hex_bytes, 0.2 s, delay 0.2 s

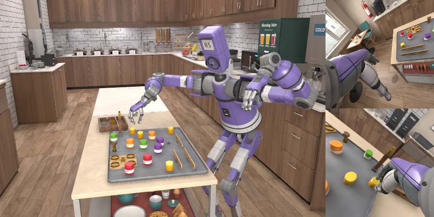R -175 550 1680, -4 100 -2, -97 -4 -25, 15, tips 15 32 125, 23 62 125, 6 62 125, -10 40 66. L 400 332 1229, 0 100 0, 75 0 66, 96, tips 15 12 123, 21 -106 124, 4 -106 125, -13 -107 122. Base. Camera 632, 0 27 96, 100 2 0

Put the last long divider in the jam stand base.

A3D6EF7F48107F881CD5C800800800800800800800800800800800800800800800800800800000800800800800800800800800800800800800800800800
